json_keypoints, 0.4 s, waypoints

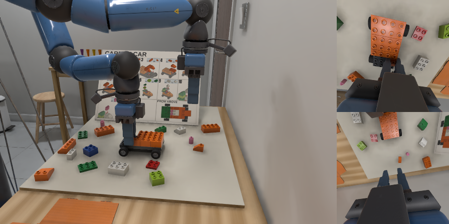R 684 24 196, 0 0 -100, -9 100 0, 26. L 503 -5 58, 0 0 -100, 9 -100 0, 15. Base. Camera 743 -615 396, -18 92 -36, 98 20 1
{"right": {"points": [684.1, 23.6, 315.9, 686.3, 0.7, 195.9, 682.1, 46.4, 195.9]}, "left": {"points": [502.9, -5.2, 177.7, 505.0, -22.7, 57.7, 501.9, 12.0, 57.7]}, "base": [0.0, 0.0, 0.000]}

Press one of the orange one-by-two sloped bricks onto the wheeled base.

{"right": {"points": [685.0, 23.6, 315.5, 687.1, 0.7, 195.5, 682.9, 46.5, 195.5]}, "left": {"points": [502.5, -5.0, 177.3, 504.8, -27.5, 57.4, 500.8, 17.2, 57.3]}, "base": [0.0, -0.1, 0.000]}
